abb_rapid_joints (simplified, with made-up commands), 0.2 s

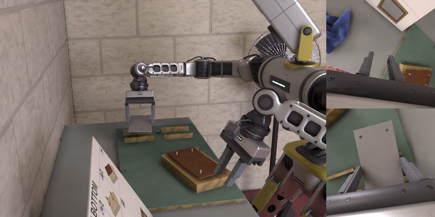R joints 71 62 -66 77 -77 85 -67, 501 -351 92, 8 41 -91, 98 -19 0, 88. L joints 45 73 -27 128 -99 89 63, 404 281 165, 39 -17 -90, 23 -93 28, 33. Torso joints 348. Base. Camera 718 1004 585, -21 -93 -31, -97 23 -2
T_ROB_R: MoveAbsJ [71.4,62.2,-66.3,76.6,-77.4,85.1,-66.9], v10, fine, tool0;
T_ROB_R: g_MoveTo 87.6;
T_ROB_L: MoveAbsJ [44.6,72.7,-27.4,128.0,-99.0,88.8,63.4], v10, fine, tool0;
T_ROB_L: g_MoveTo 33.3;
Set_torso [348.3];
Set_base [0.0,0.0,0.0];

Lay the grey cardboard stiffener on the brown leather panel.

T_ROB_R: MoveAbsJ [71.3,62.7,-67.0,86.9,-77.4,83.6,-61.2], v300, fine, tool0;
T_ROB_R: g_MoveTo 84.8;
